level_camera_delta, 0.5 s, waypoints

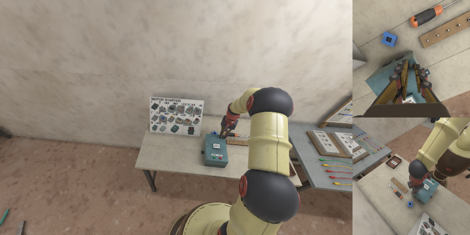R 344 848 577, 0 100 0, 86 0 -51, 15. Base. Camera 972, 0 75 67, 100 0 0

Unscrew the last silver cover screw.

R496500506500635500500 B500501500
